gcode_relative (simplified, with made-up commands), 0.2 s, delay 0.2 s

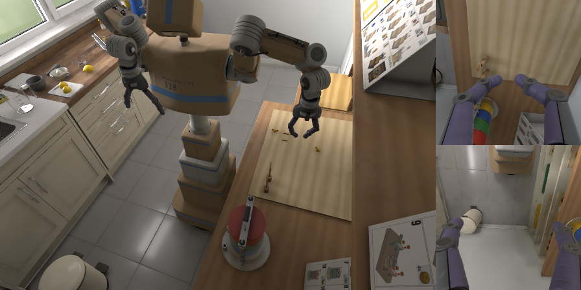R 344 -30 392, 0 0 -100, 0 100 0, 126, tips 0 -74 146, 0 74 147. L 212 539 278, 0 0 -100, -15 99 0, 17, tips 0 17 146, 0 -16 147. Base. Camera 912 506 957, -61 -27 -74, -33 94 -7

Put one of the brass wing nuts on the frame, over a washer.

T2 G91 G1 X-29.7 Y15.5 Z-33.3 A0.1 B-0.2 C4.7 S17.4
